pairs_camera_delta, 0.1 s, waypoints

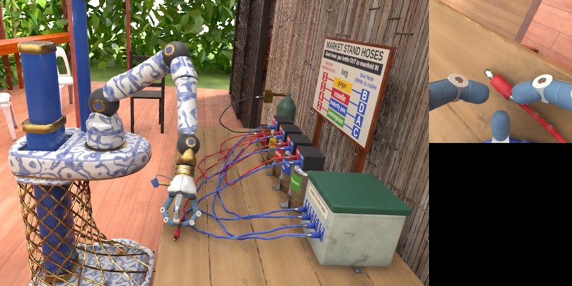R -108 245 957, -10 95 -29, 2 30 95, 25, tips 0 -20 132, 17 10 132, -18 10 133. Base. Camera 606, 7 -93 -36

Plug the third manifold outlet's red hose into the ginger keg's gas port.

position x=-1 y=+10 z=-1 rotation rx=+0.4 ry=+0.2 rz=-0.5 grip=-1 thumb thumb_x=+0 thumb_y=+0 thumb_z=+0 index index_x=+0 index_y=+0 index_z=+0 middle middle_x=+0 middle_y=+0 middle_z=+0 | base forward=+0 left=+0 turn_left=-0.1
